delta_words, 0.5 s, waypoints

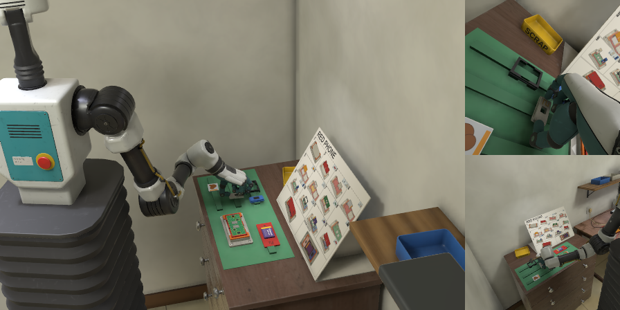R -51 1181 1719, 1 100 0, 100 -1 10, 25, tips 16 19 107, 16 75 108, 6 44 67, -9 40 59, -21 40 53. Base. Camera 1196, -3 51 86, 100 5 0

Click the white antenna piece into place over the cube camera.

R left 7 up 27 near 86 ccw 1 close 15t500506499i501493498m500501497r499502498l500501499 B500500500
